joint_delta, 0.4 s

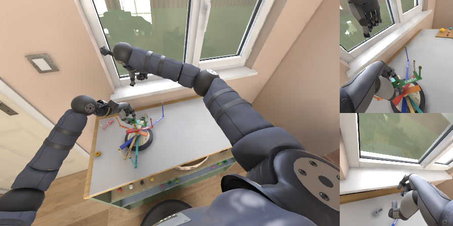R joints 88 18 -74 73 44 -97 95, 698 -111 294, 16 14 -98, 72 -70 2, 21, tips 17 22 107, 17 73 107, 7 44 74, -10 41 66, -21 39 60. L joints 53 19 -46 95 60 -75 21, 547 -26 184, -20 -28 -94, -78 63 -2, 12, tips 15 -28 125, 15 -64 126, 7 -45 63, -10 -43 56, -22 -42 51. Torso joints 711. Base. Head -26 46. Camera 123 -35 624, 63 -30 -72, -43 -90 0

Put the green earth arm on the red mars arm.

R500500500500500500500501t500500500i500500500m500500500r500500500l500500500 L489501497496495511493489t501491498i501509497m500500500r500500500l500500500 B500500500 E499500
